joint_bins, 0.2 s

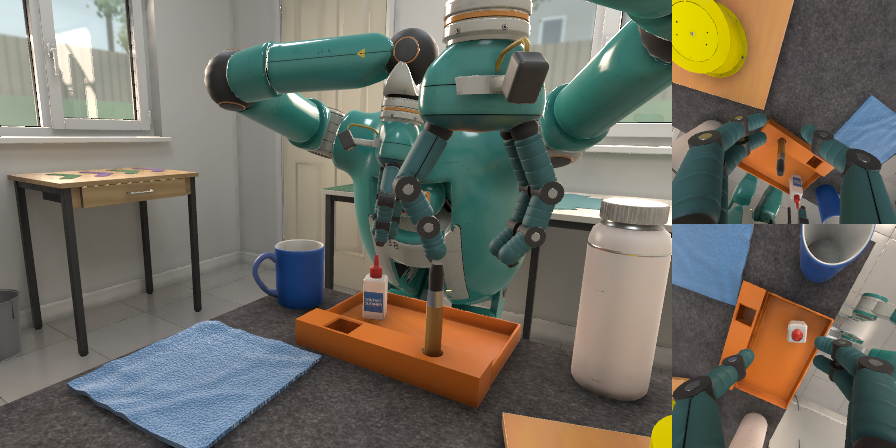R joints 135 31 -73 101 98 -97 -102, 418 71 140, 14 -7 -99, -92 -38 -10, 66, tips 0 -42 146, 12 41 147, -12 41 147. L joints 141 64 -97 70 -68 94 -25, 620 243 190, 0 1 -100, 52 -86 -1, 37, tips 0 28 145, 12 -27 146, -12 -27 146. Torso joints 316. Base. Camera 966 331 273, -83 -51 -20, -53 85 1

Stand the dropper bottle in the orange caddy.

120 137 134 131 138 132 134 134 128 128 128 128 128 128 128 128 128 128 128 128 128 128 128 128 77 128 128 128 128 128 128 128 128 128 128 128 128 128
